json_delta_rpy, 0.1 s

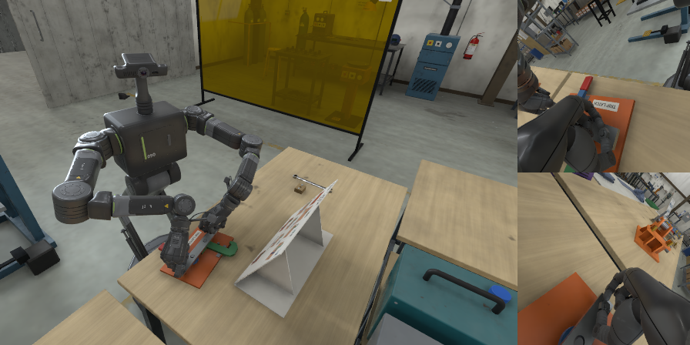R 536 -208 30, -1 0 -100, 59 -81 0, 8, tips 17 31 106, 19 63 109, 6 45 62, -10 42 56, -22 41 51. L 471 -24 30, 0 1 -100, 41 91 1, 8, tips 18 -30 107, 18 -62 108, 7 -45 62, -10 -43 56, -22 -41 51. Base. Camera 1084 -479 818, -55 63 -56, 73 69 6

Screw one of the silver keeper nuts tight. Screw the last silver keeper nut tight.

{"right": {"position": {"x": -0.6, "y": -0.9, "z": -0.2}, "rotation": {"roll": -0.1, "pitch": -0.4, "yaw": 9.5}, "grip": 0.14, "thumb": {"thumb_x": 0.0, "thumb_y": -2.0, "thumb_z": -0.8}, "index": {"index_x": 0.1, "index_y": 1.7, "index_z": 0.1}}, "left": {"position": {"x": 0.0, "y": -0.2, "z": 1.1}, "rotation": {"roll": -0.1, "pitch": 0.0, "yaw": 9.3}, "grip": 0.14, "thumb": {"thumb_x": -0.1, "thumb_y": 3.7, "thumb_z": -0.8}, "index": {"index_x": 0.0, "index_y": -1.9, "index_z": 0.0}}}
